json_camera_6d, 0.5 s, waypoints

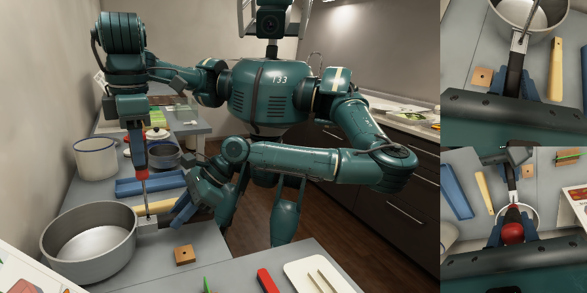R -157 16 458, -2 91 41, 40 38 -83, 29. L -102 163 546, -66 75 9, -33 -40 86, 27. Base. Camera 1280, 3 -91 -40
{"right": {"position": [-0.157, 0.016, 0.458], "rotation": [0.917, -0.143, 0.373, 0.399, 0.382, -0.834], "gripper": 0.029}, "left": {"position": [-0.102, 0.163, 0.546], "rotation": [-0.675, -0.535, -0.508, -0.331, -0.395, 0.857], "gripper": 0.027}, "base": [0.000, 0.000, 0.000]}

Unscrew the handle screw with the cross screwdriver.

{"right": {"position": [-0.154, 0.022, 0.456], "rotation": [-0.008, -0.408, 0.913, 0.999, 0.026, 0.021], "gripper": 0.001}, "left": {"position": [-0.103, 0.163, 0.546], "rotation": [-0.673, -0.538, -0.508, -0.331, -0.395, 0.857], "gripper": 0.000}, "base": [0.000, 0.000, 0.000]}
